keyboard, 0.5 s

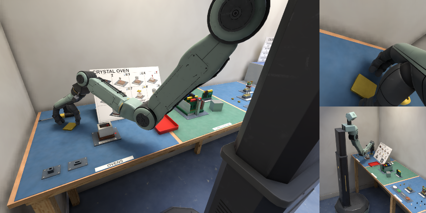R -445 448 642, 0 100 0, -100 0 5, 66, tips 20 13 149, 31 98 150, 9 98 150, -13 48 79. Base. Camera 483, 3 46 89, 100 -6 0

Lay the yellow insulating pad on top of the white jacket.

> a1 f14 s2 x17 thumb 0 6 0 index 0 -8 0 middle 0 -10 0
